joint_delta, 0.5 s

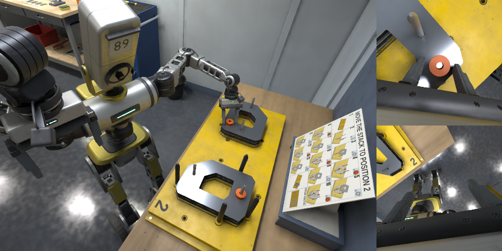R joints -13 147 50 81 146 -114 37, 332 -229 465, 0 0 -100, 0 -100 0, 110. L joints 95 123 -100 117 -79 68 -44, 258 482 69, 34 -23 -91, -57 -82 0, 56. Torso joints 422. Base. Camera 675 -241 814, -50 50 -70, 68 73 4

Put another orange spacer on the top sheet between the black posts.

L498502529503511522507470 B500500500
